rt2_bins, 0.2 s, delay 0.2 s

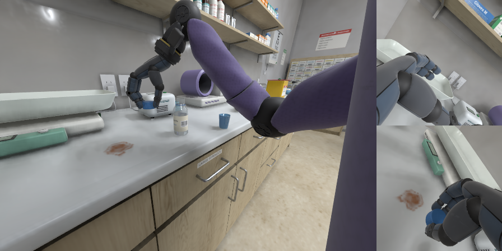R 552 -212 116, -1 0 -100, 76 65 -1, 23, tips 18 21 105, 26 59 107, 7 59 107. L 472 31 269, 45 -88 -13, -89 -44 -8, 83, tips 17 11 104, 26 -92 107, 7 -92 107. Camera 237 -64 170, 69 -64 -34, -68 -74 0

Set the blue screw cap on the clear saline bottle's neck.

0 127 106 134 129 126 173 232 129 133 124 128 124 126 128 126 126 128 128 128 128 128 128 0 128 128 128 128 128 128 128 128 128
